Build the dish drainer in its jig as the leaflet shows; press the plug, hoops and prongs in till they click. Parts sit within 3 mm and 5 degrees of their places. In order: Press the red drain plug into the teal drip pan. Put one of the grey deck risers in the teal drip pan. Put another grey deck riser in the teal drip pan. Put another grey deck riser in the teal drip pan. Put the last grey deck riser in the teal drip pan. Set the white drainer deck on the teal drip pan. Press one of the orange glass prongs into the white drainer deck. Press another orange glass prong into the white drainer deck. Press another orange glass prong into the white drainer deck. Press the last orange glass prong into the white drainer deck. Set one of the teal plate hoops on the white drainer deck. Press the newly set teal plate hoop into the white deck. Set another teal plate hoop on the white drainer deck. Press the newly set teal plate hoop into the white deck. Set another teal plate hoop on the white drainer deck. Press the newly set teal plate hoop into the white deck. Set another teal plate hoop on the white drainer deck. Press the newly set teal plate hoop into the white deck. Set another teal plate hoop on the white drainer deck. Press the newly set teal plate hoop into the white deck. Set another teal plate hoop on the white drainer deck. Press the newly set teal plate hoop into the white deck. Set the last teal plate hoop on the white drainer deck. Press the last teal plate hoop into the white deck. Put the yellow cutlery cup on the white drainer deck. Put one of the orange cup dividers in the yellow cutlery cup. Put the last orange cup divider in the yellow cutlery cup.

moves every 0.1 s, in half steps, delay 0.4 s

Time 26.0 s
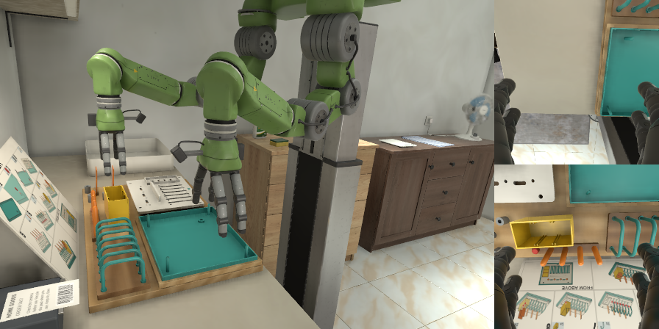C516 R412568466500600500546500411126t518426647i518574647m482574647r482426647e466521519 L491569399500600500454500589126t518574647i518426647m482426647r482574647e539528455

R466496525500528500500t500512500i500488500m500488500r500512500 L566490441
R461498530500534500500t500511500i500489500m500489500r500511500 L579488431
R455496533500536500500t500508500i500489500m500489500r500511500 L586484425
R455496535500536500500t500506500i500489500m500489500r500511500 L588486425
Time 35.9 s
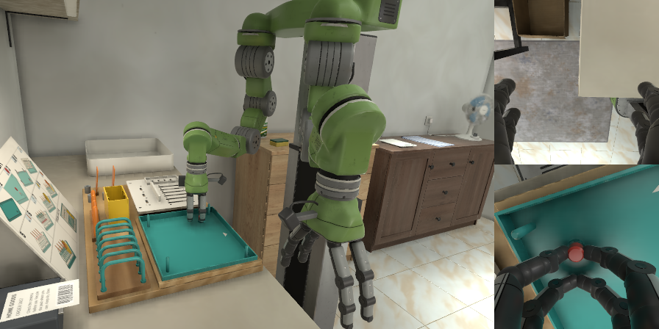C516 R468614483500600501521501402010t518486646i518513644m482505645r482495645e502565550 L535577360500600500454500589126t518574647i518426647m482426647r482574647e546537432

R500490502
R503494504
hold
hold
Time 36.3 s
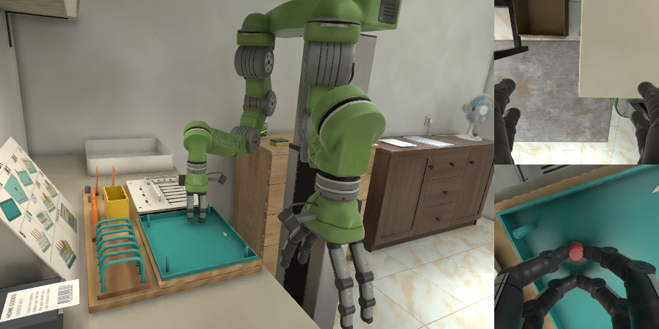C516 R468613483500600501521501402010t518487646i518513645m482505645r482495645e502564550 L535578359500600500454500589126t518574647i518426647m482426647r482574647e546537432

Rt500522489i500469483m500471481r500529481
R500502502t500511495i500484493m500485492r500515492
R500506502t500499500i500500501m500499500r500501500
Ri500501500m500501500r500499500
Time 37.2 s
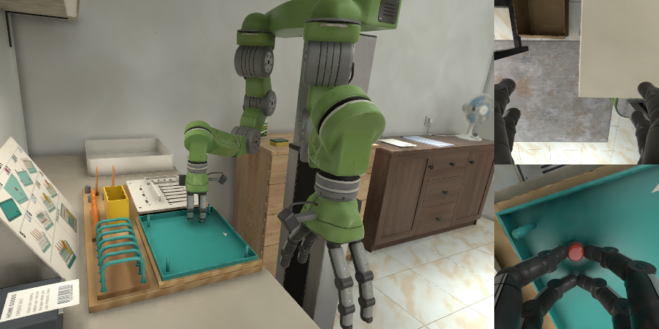C516 R468613483499600501521501402014t518484646i518515646m482507646r482493646e502565551 L535577359500600500454500589126t518574647i518426647m482426647r482574647e546537433

R500472502t500498501i500504501m500510501r500489501
R495448505500502500500i500499501m500505501
R466438516500506500500
R434440530500508500500i500499500m500502500r500498500
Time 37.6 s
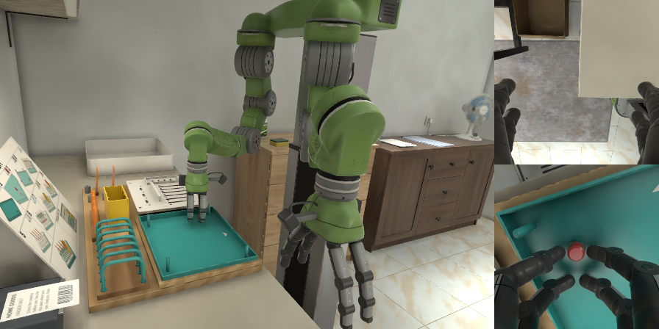C516 R468613483499600501521501402027t518478646i518522646m482516646r482485646e502564551 L535577359500600500454500589126t518574647i518426647m482426647r482574647e546537433

R412450541500512500500t500499500m500502500
R402460544502514500500i500501500
R400464545502514500500
R400462545500514500500
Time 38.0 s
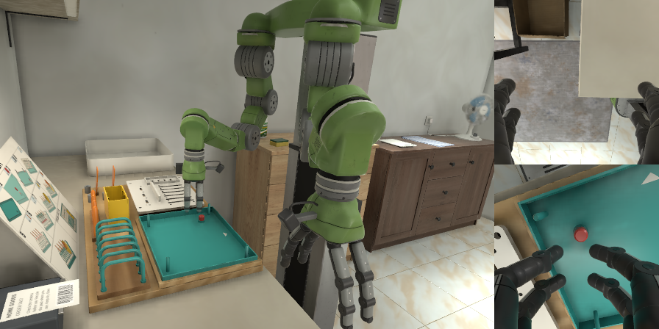C516 R463603485499600501519501402026t518479647i518521646m482520646r482479646e501561550 L535577359500600500454500589126t518574647i518426647m482426647r482574647e546537433

R402464544500514502500
R400464545500514502500
R400464545500514502500
R401462547500514502500
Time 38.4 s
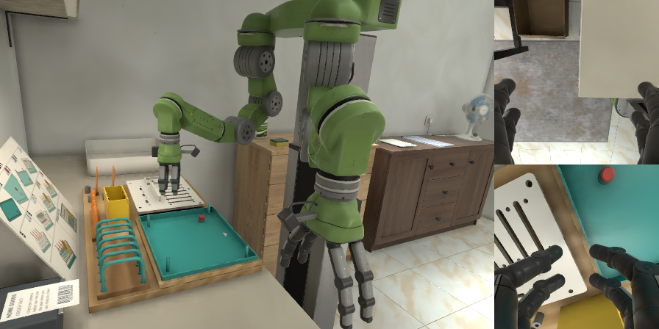C516 R440593495501600501508501400028t518478647i518522646m482522646r482478646e493554546 L535577359500600500454500589126t518574647i518426647m482426647r482574647e546537433

R401462547500514502500
R400462545500514502500
R402464544500514502500
R402464544500512502500
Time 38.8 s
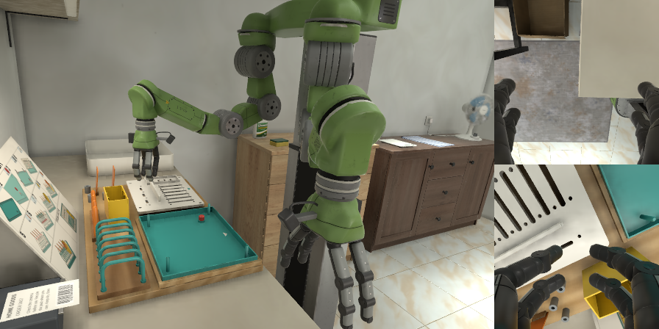C516 R422587503501600500499500400028t518478647i518522646m482522646r482478646e485549543 L535577359500600500454500589126t518574647i518426647m482426647r482574647e546537433

R402464544500512502500
R400462545498514502500
R400462545498514502500
R400464545500514502500
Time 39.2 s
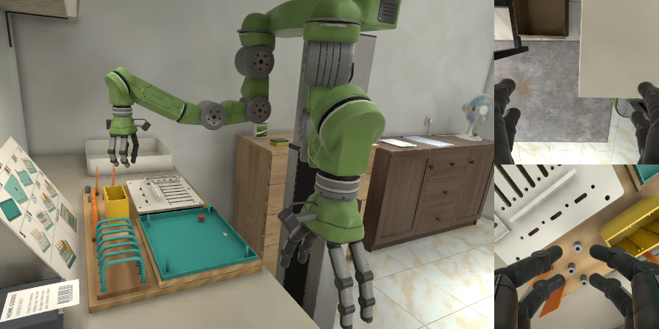C516 R399579513501600501488501401028t518478647i518522646m482522646r482478646e466540541 L535577359500600500454500589126t518574647i518426647m482426647r482574647e546537433

R402470544501514504500
R402482542499514504500
R415518536499512504500
R432558531499510504500e451486511
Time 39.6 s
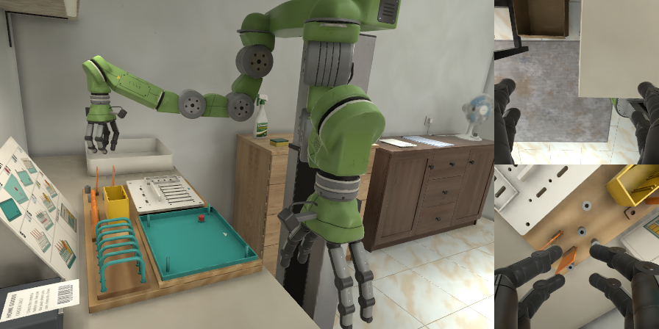C516 R378571522502600500479501402028t518478647i518522646m482522646r482478646e448531542 L535577359500600500454500589126t518574647i518426647m482426647r482574647e546537433

R463592519e479512506
R485604507499502504500
R500612500 L502500502
R502604498
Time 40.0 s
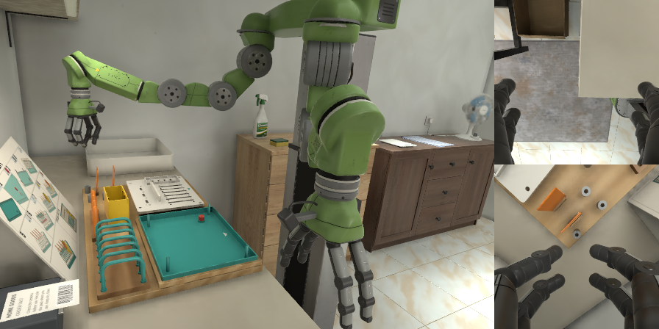C516 R360575529502600501470501405028t518478647i518522646m482522646r482478646e434524544 L535577360500600500454500589126t518574647i518426647m482426647r482574647e546537433

R504586497
R502562498
R502532498
hold
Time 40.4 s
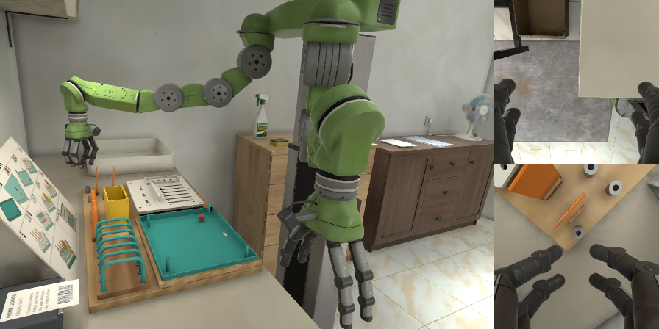C516 R358596531501600500469501405028t518478647i518522646m482522646r482478646e433531545 L535577360500600500454500589126t518574647i518426647m482426647r482574647e546537433

hold
hold
hold
R502500500
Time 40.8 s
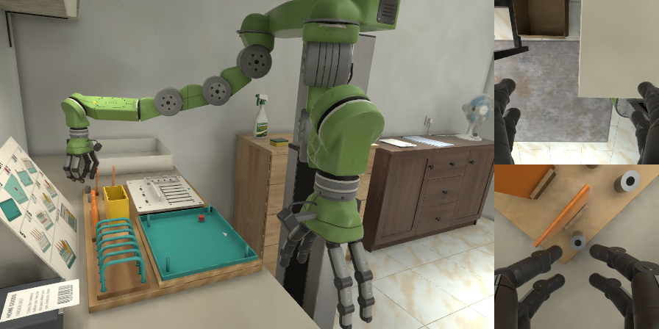C516 R358605530500600500469500405028t518478647i518522646m482522646r482478646e433533544 L535577360500600500454500589126t518574647i518426647m482426647r482574647e546537433

R504500499
hold
hold
hold
hold
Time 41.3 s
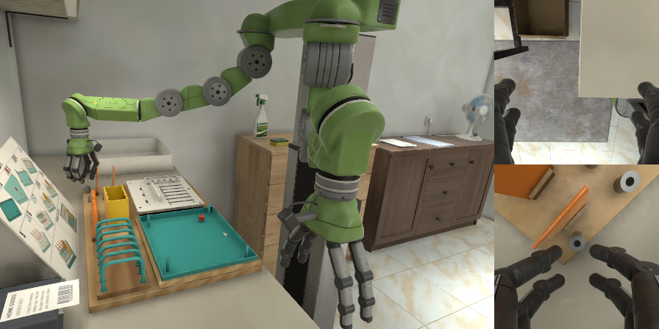C516 R358605530500600500469500405028t518478647i518522646m482522646r482478646e434533544 L535577360500600500454500589126t518574647i518426647m482426647r482574647e546537433

R502512500
R502526500
R502530502
R502524502t500503500i500498500m500498500r500502500
R502516502t500505500i500496500m500496500r500504500
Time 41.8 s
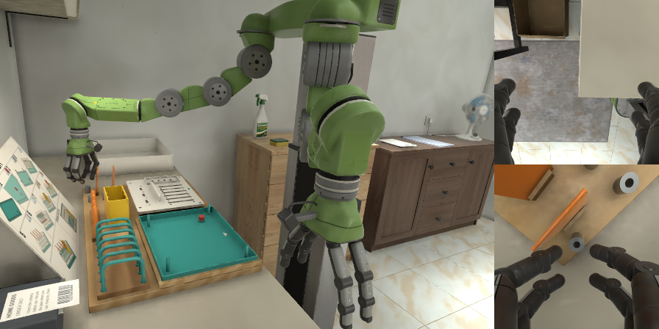C516 R358605530500600500469500405028t518478647i518522646m482522646r482478646e434533544 L535577360500600500454500589126t518574647i518426647m482426647r482574647e546537433

R502508502t500505500i500496500m500496500r500504500
Rt500505500i500496500m500496500r500504500
Rt500504500i500496500m500496500r500504500
Rt500502499i500497499m500497499r500503499
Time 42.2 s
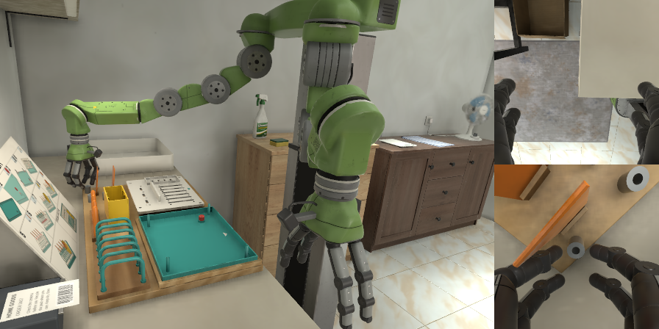C516 R358611530500600500469500405027t518478647i518522646m482522646r482478646e433533544 L535577359500600500454500589126t518574647i518426647m482426647r482574647e546537433

R504494501t500508497i500488496m500489496r500511496
R504470501t500513494i500481491m500483492r500517492
R502440502t500513494i500480492m500484493r500516493
R502408502t500514494m500490496r500510496
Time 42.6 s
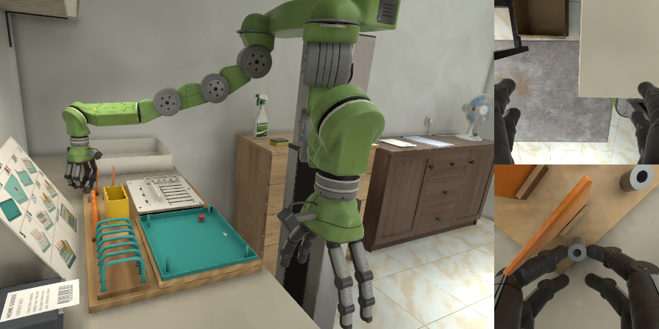C516 R358612530500600500469500405017t518484647i518518647m482516646r482484646e432533544 L535577360500600500454500589126t518574647i518426647m482426647r482574647e546537433

R506390501t500513495i500482493m500492497r500508497
R514386489500498498500t500512496i500483494m500493498r500507498
R526394473500494498500t500511496i500484494m500494498r500506498
R548430449502490498500t500510496i500485494m500495498r500505498
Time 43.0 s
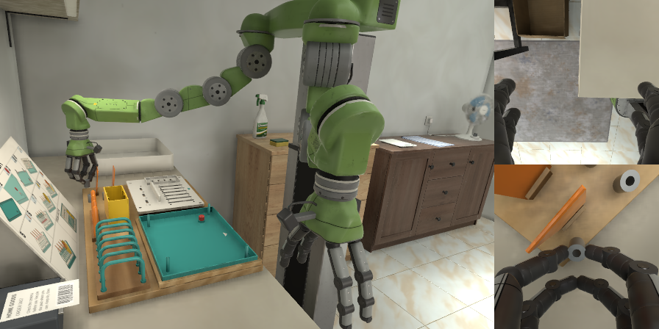C516 R358601530499600500469500405013t518486646i518516646m482506642r482494642e434533544 L535577360500600500454500589126t518574647i518426647m482426647r482574647e546537433

R568468427502486498500t500509497i500487496m500497499r500503499
R580494412502482498500t500507497i500489496m500499499r500501499
R581500410500482498500i500490497m500500499r500500499
R579502410500482498500t500506498i500491497m500501500r500499500
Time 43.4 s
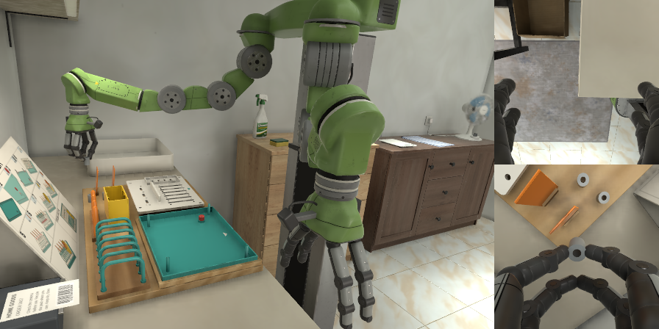C516 R363581524499600500473499404014t518486646i518516646m482506643r482494643e438530542 L535577360500600500454500589126t518574647i518426647m482426647r482574647e546537433

R580502412500482498500i500492497m500501501r500499501
R580502412500482498500i500490497m500500501r500500501
R580504412500482498500m500499500r500501500e542504464 Le500502498
R580502412500482498500i500491497m500499500
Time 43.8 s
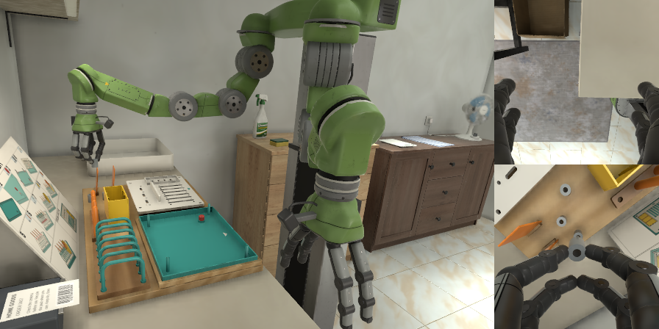C516 R377580508499600500484500401014t519485646i518516646m482507643r482493643e446535536 L535577359500600500454500589126t518574647i518426647m482426647r482574647e546537433

R580502412500482498500t500506498i500492497m500501500r500499500
R580502412500482498500t500505498i500493497
R580502412500482498500i500494498m500502501r500498501
R578502415500482498500
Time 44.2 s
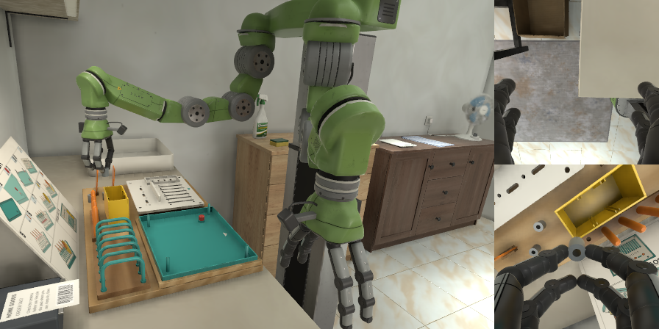C516 R395581487499600500498500400015t519485647i518516646m482508644r482492644e458538527 L535577359500600500454500589126t518574647i518426647m482426647r482574647e546537432

R578502415498482500500i500493498m500501500r500499500
R578500415498484500500
R580502414500484498500
R578500413500482498500i500492497m500499500r500501500
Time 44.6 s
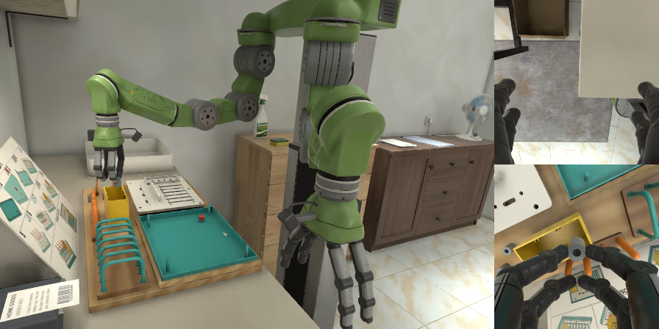C516 R410581471500600501509501400015t519485647i518516646m482509644r482491644e464539521 L535578359500600500454500589126t518574647i518426647m482426647r482574647e546538432

R578502415498482500500t500506498i501491497r500502500
R578500415498482500500i501490496m500498499r500502499
R578500415498482500500t500507497m500498499r500502499
R578500415498482498500t500507498i501490497
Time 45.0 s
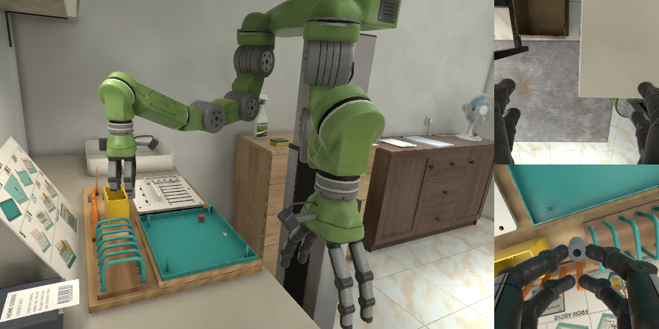C516 R426582452500600501522501402015t519485647i518517646m482509644r482491644e470539513 L535577359500600500454500589126t518574647i518426647m482426647r482574647e546538433

R578502415498482498500
R574506417498484500500
R568514425496486501500t500506498i501491498m500500501r500500501
R544528453496490501500t500505498i501493498m500501501r500498501
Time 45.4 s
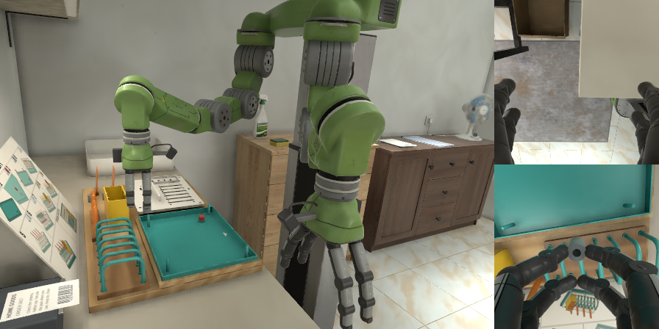C516 R444583431500600501536501407014t519485646i518516646m482508643r482493643e477536499 L535577359500600500454500589126t518574647i518426647m482426647r482574647e546538433

R519538482t499504498i501494498m500502501r500497501
R504528499t499503499i501495498m500503501r500497501
Ri501496498m500504501r500497501
Ri501495498
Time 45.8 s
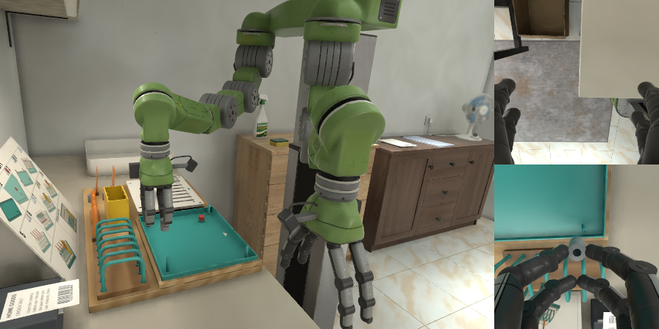C516 R457585417500600501545501410015t519485647i518517647m482508644r482492644e481531490 L535578359500600500454500589126t518574647i518426647m482426647r482574647e546538433

Ri501494498m500501500r500499500
Rt500505498i501493498m500499500r500501500
Ri501492498m500497499r500502499
R499498504t500506498i501492498r500503499
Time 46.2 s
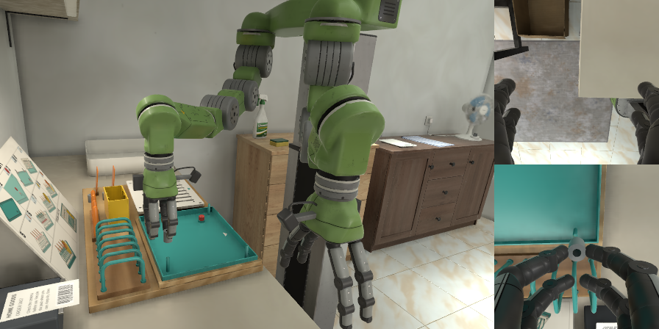C516 R458590415500600500545500411016t518485647i518517647m482511645r482489645e483532488 L535577359500600500454500589126t518574647i518426647m482426647r482574647e546538433

R497498507i501492497
Ri501492497r500501500
Rt500505498i501493497r500499500
Ri501494498m500501500
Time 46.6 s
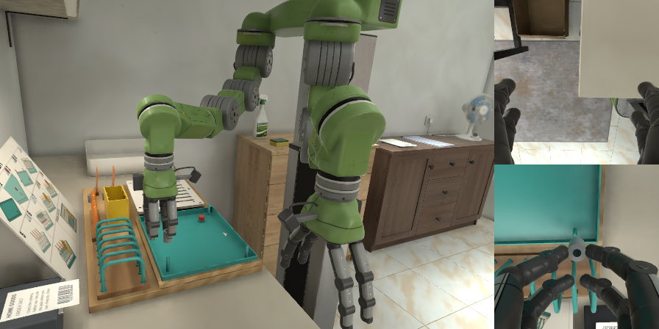C516 R458590415500600500545500411015t518485647i518517647m482510645r482490644e483532489 L535578359500600500454500589126t518574647i518426647m482426647r482574647e546538433

Rt500504499m500501501r500498501
R503506504
R503520504t500505498i500493498r500501500
R503534506502500498500r500501500
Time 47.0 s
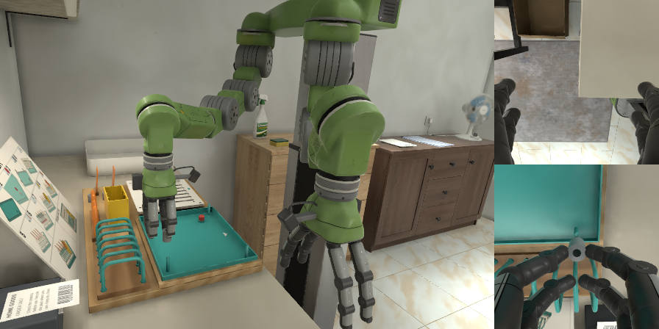C516 R457590416500600500545500411015t518485647i518516646m482509644r482491644e482532489 L535577359500600500454500589126t518574647i518426647m482426647r482574647e546538433

R503538506t500504498i500494498m500501500r500499500
R501536504i500495499
R501532506
R501530504t500505499i500493498m500499500r500501500
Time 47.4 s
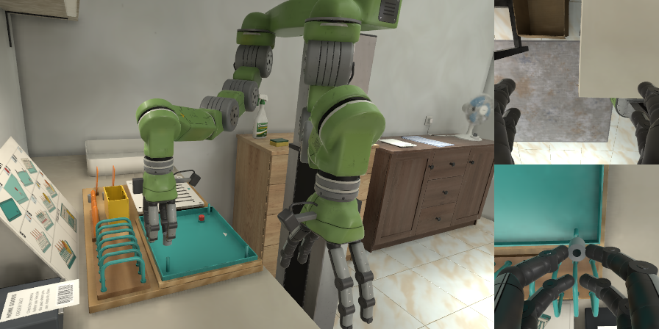C516 R458594416500600501545501411015t518485647i518517647m482510645r482490645e482533489 L535577359500600500454500589126t518574647i518426647m482426647r482574647e546538433

R501538504t500505498i500491497m500497499r500503499
R503544504
R503544504i500492497m500499499r500501499
R500530502t500504499i500493498m500501500r500499500
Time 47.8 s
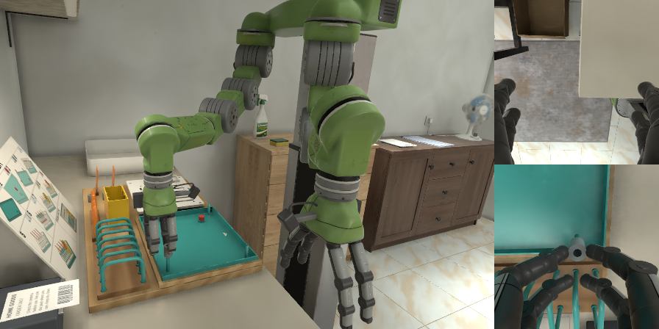C516 R458601416501600501545501411015t518485646i518517647m482511645r482489645e482534489 L535578359500600500454500589126t518574647i518426647m482426647r482574647e546538433

R501514504
Rt501505498i500492497m500501500r500500501
Ri500493498
Rt500505498
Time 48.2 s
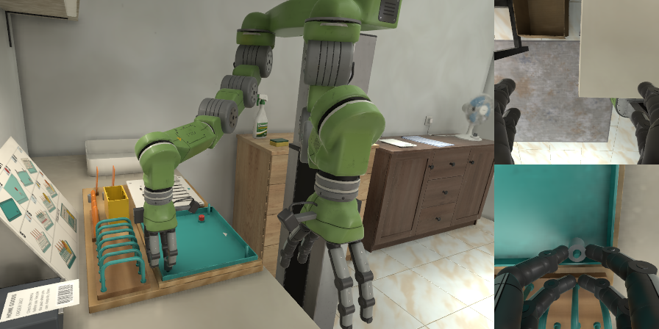C516 R458610416501600502545501411015t518485646i518516647m482509644r482491644e482534488 L535578359500600500454500589126t518574647i518426647m482426647r482574647e546538433

hold
Rt500504499i500495498
Rt500501500i500498500
R501496504t500499500i500501500r500499500
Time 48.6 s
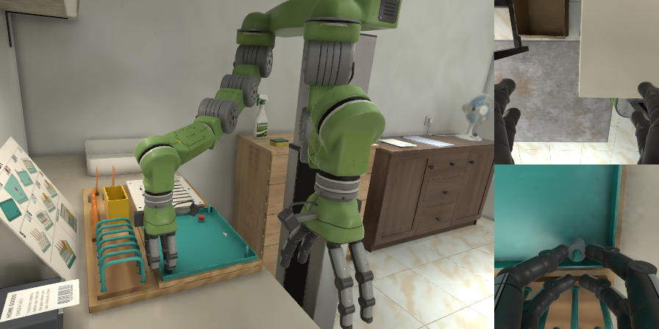C516 R458611416501600501545501411015t519485647i518516647m482510644r482491645e482534488 L535577359500600500454500589126t518574647i518426647m482426647r482574647e546538433

Rt500499500m500502500r500498500
Rt500498500i500502500m500503500r500497500
Rt500498500i500502500m500504500r500497500
Rt500495500i500505500m500507501r500492501
Ri500504500m500508502r500491501
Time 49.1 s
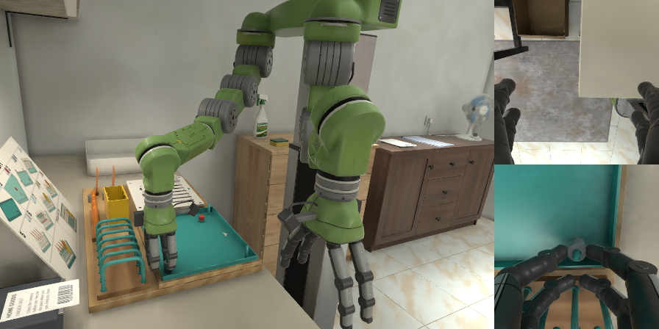C516 R458611416501600501545501411017t519484647i518518647m482510644r482490645e482534488 L535577359500600500454500589126t518574647i518426647m482426647r482574647e546538433

R503492504m500507502r500492501
R501470504500498500500
R498446509500496500500
R482434534500488500500m500502500
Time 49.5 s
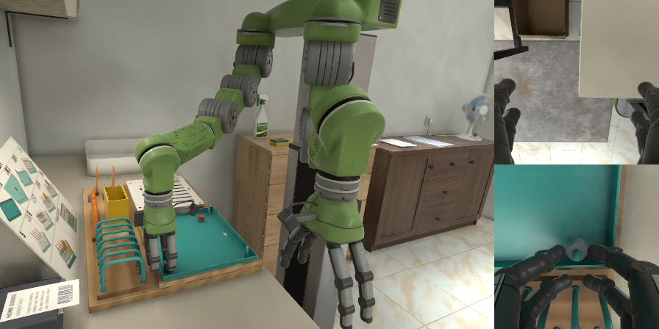C516 R458611416501600501545501411024t519480647i518521647m482515645r482485646e482534488 L535577359500600500454500589126t518574647i518426647m482426647r482574647e546538433

R465436563500476500500r500499500
R450444582500468500500
R445452589502466500500
R444456592504464499500
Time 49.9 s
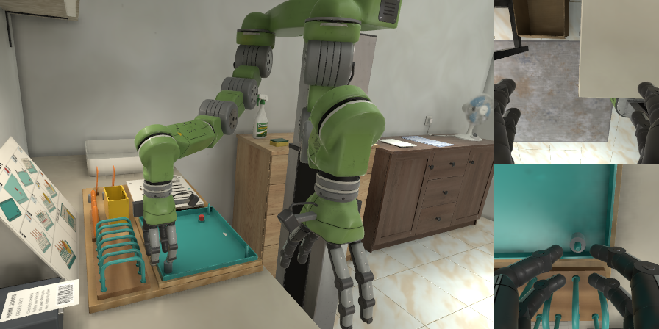C516 R456602418501600501549500413028t519478647i518522647m482521646r482479646e482537491 L535578359500600500454500589126t518574647i518426647m482426647r482574647e546537433

R444456592502462500500
R443458590502462500500
R442458592502464502500
R442458592504464501500
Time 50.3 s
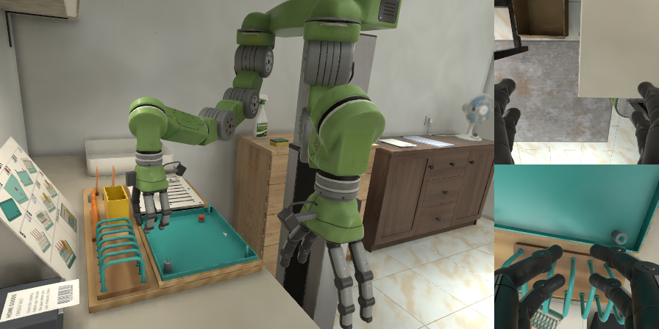C516 R445591435500600500568500427028t519478647i518522647m482522646r482478646e479543503 L535577360500600500454500589126t518574647i518426647m482426647r482574647e546537433

R442458592504462499500
R444458592502462500500
R444456592502464500500
R444456592502464500500
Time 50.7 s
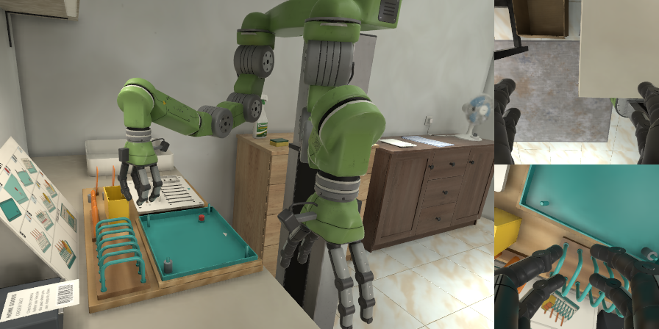C516 R433582453499600500585500447028t519478647i518522647m482522646r482478646e476542515 L535577359500600500454500589126t518574647i518426647m482426647r482574647e546537432

R441458590502462500500
R442458592502462500500
R442458592502464500500
R444458592502464500500
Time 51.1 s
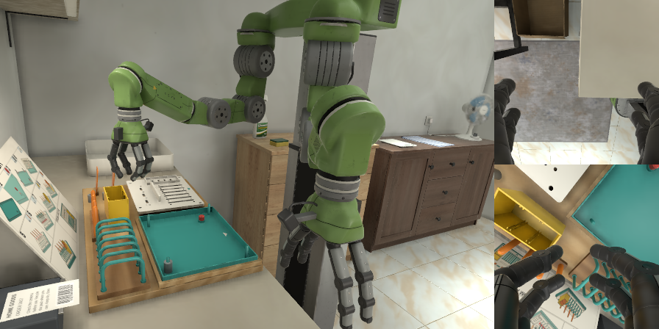C516 R423574469500600500595500468028t519478647i518522647m482522646r482478646e474537522 L535577359500600500454500589126t518574647i518426647m482426647r482574647e546537432

R444464592502464500500
R445490589500464500500
R450522582500468502500
R466564557502478502500
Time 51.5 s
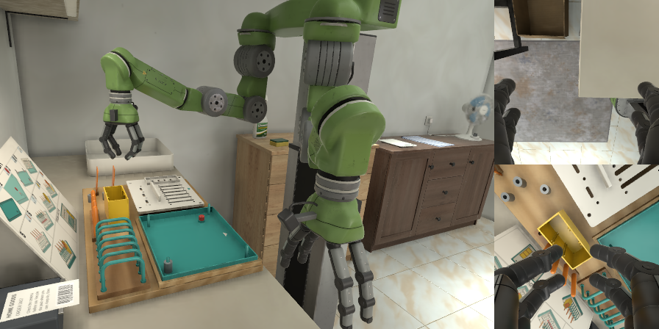C516 R411566488500600500600500494028t519478647i518522647m482522646r482478646e470529530 L535577359500600500454500589126t518574647i518426647m482426647r482574647e546538432

R483594530502488502500
R496610511
R501612504
R502610502
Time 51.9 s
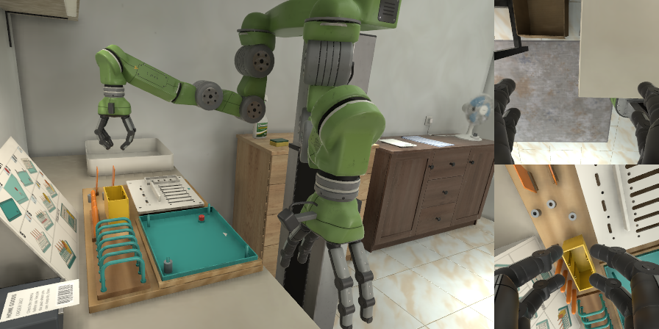C516 R400566505500600500598500518028t519478647i518522647m482522646r482478646e466525537 L535577359500600500454500589126t518574647i518426647m482426647r482574647e546538432

R502604502
R502582500
R504560499
R502530500
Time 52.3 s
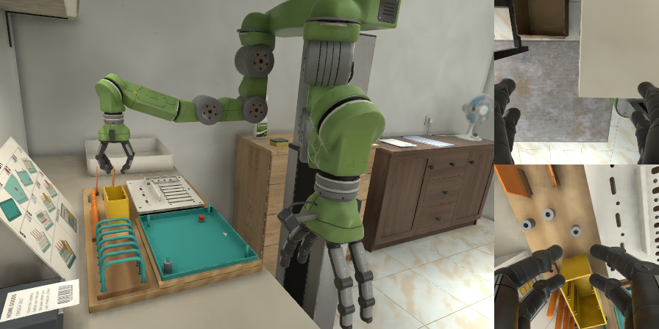C516 R398589507501600501598499521028t519478647i518522647m482522646r482478646e467537539 L535577359500600500454500589126t518574647i518426647m482426647r482574647e546538432

R502510502498500500500
hold
hold
R500512500
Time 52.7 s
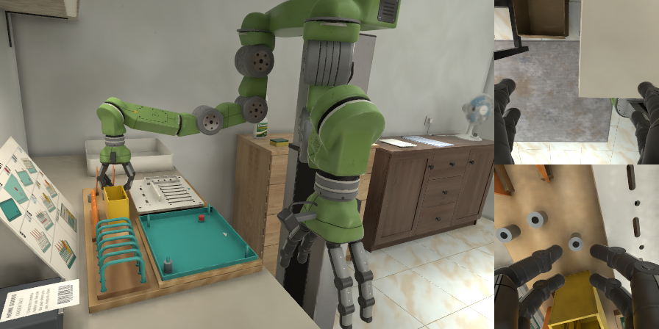C516 R398605507500600501598500521028t519478647i518522647m482522646r482478646e468547540 L535577359500600500454500589126t518574647i518426647m482426647r482574647e546538432

R500526498
R502530500
R502526502t500504499i500496499m500498500r500502500
R502518502t500506499i500494499m500496500r500504500
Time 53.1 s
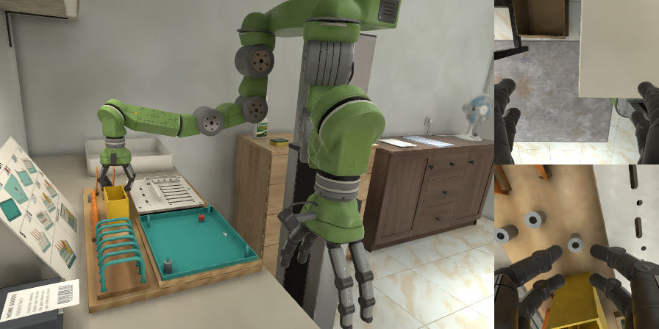C516 R398605507500600500598500521028t519478647i518522647m482522646r482478646e468547540 L535577359500600500454500589126t518574647i518426647m482426647r482574647e546538432

R500510502t500506500i500494500
Rt500504500i500495500m500496500r500504500
Ri500496500m500496500r500504500
Ri500499500m500499500r500500501
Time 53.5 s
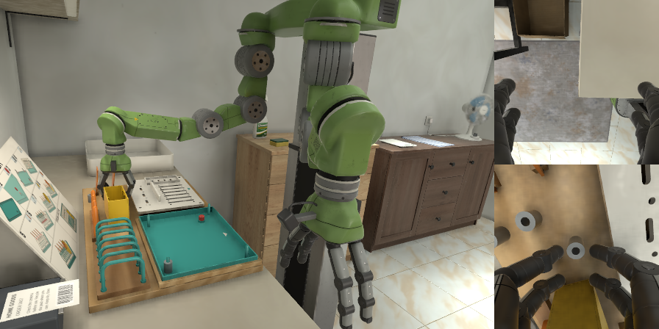C516 R398611506500600500598499521024t519480647i518521647m482521646r482479646e468549540 L535577359500600500454500589126t518574647i518426647m482426647r482574647e546538432

R502494502t500507497i500491496m500492497r500507497
R502472502t500512495i500483493m500485494r500515494
R502444502t500513495i500481492m500484493r500517493
R504416501t500513495r500511495
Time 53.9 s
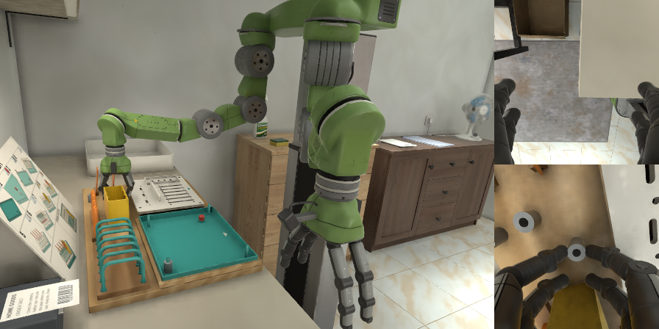C516 R398612506500600500598500521016t519484647i518516647m482517646r482484646e468550540 L535577359500600500454500589126t518574647i518426647m482426647r482574647e546538432

R512400500500502500500t500512496i500483494m500495498r500505498
R536400495500508500500t500510496i500485494m500497499r500503499
R561414491500512500500t500509497i500486495m500498500r500502500
R587444488502516498500t500508497i500488496m500500501r500500501
